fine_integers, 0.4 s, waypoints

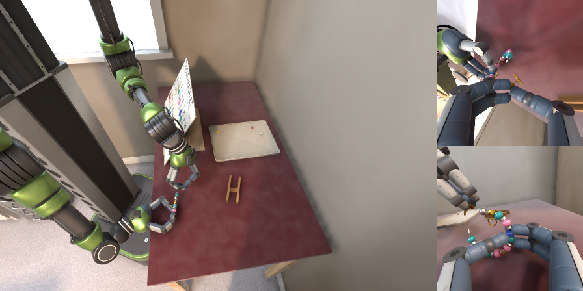R 407 -96 37, 85 52 -2, 52 -85 -8, 5, tips 0 -11 129, 12 10 131, -12 12 130. L 408 -23 86, 20 -54 -82, 58 74 -35, 0, tips 0 9 129, 12 -7 130, -12 -5 130. Base. Camera 625 -303 732, -20 61 -77, 94 35 2
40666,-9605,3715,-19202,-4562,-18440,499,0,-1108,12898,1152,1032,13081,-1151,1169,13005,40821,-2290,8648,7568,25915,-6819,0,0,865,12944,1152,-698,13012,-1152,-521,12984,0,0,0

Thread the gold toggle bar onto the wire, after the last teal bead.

40662,-9604,3713,-19199,-4559,-18440,0,0,-769,12753,1152,433,12681,-1151,655,12740,38838,-2763,8470,12436,24612,-5367,0,0,622,12793,1152,-598,13012,-1152,-571,12922,-2,7,-1
